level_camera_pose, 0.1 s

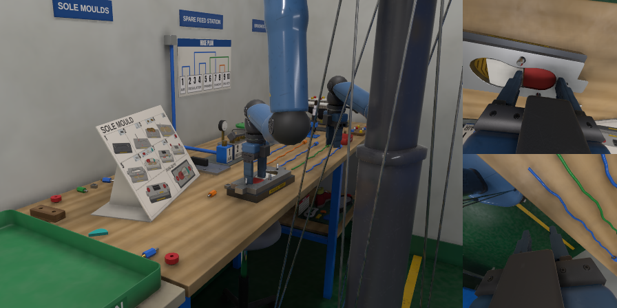R 401 364 1484, 0 100 1, -36 -1 93, 38. L 83 423 1240, 1 100 0, -60 1 -80, 68. Base. Camera 477, 0 27 96, 100 -1 0
R600591621500600501464499593038 L521606560501600500440501420068 B500500500

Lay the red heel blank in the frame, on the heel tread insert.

L521604560501600500440501420076
